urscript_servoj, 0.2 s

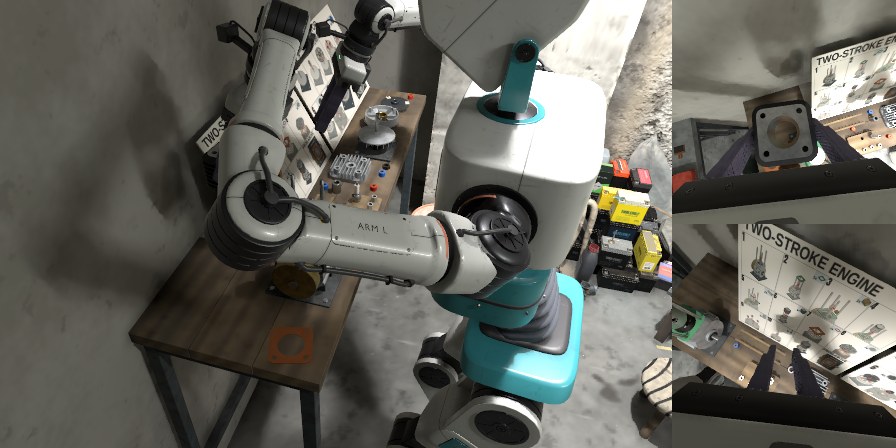R joints 106 57 -86 119 -88 81 36, 471 -183 230, 37 19 -91, 46 -89 0, 30. L joints 118 39 -83 107 -83 97 67, 473 144 328, 39 -3 -92, -5 -100 1, 98. Torso joints 346. Base. Camera 34 773 824, 29 -70 -65, -92 -39 0
servoj([1.8578, 0.9895, -1.5067, 2.0802, -1.5404, 1.4070, 0.6367]) # right
rq_move(195) # right
servoj([2.0597, 0.6735, -1.4407, 1.8625, -1.4462, 1.7016, 1.1621]) # left
rq_move(60) # left
set_torso([0.346])
set_base([0.000, 0.000, 0.0000])

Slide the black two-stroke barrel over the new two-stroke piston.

servoj([1.8573, 0.9922, -1.5067, 2.0843, -1.5419, 1.4054, 0.6382]) # right
servoj([2.1326, 0.5667, -1.4130, 1.9089, -1.3781, 1.7593, 1.4019]) # left
rq_move(80) # left
set_base([0.000, 0.000, -0.0002])
